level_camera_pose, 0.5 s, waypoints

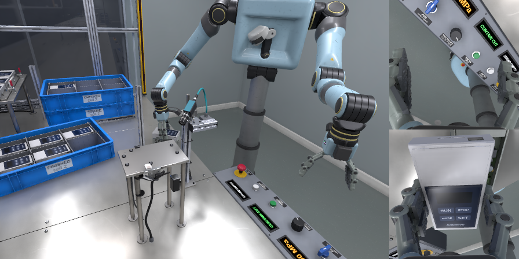R -123 610 1068, 16 99 -1, 20 -2 98, 68. L 402 421 507, 0 100 0, -95 0 31, 104. Camera 1486, 2 47 88, 100 -5 0
R469653517516599499520498598068 L601605377500600500405500531104

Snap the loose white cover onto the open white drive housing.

R468657526517599498521499598059
